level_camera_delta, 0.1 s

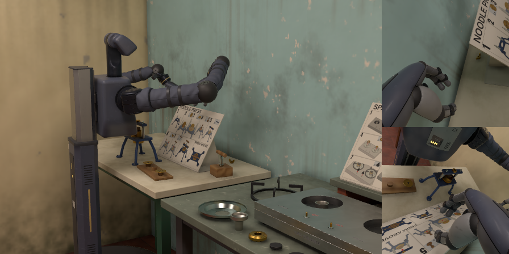R 42 412 2720, 0 100 1, -94 0 35, 34, tips 15 22 124, 24 72 125, 7 72 125, -10 41 66, -21 39 60. L -84 482 3127, 5 100 -2, -95 5 31, 35, tips 15 -22 124, 24 -71 126, 6 -72 125, -10 -40 66, -21 -39 59. Base. Camera 1482, 0 19 98, 100 1 0

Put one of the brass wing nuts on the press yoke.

R528504452499515500501t500500500i500500500m500500500r500500500l500500500 L501527503499518498501t500500500i500500500m500500500r500500501l500500500 B500500500
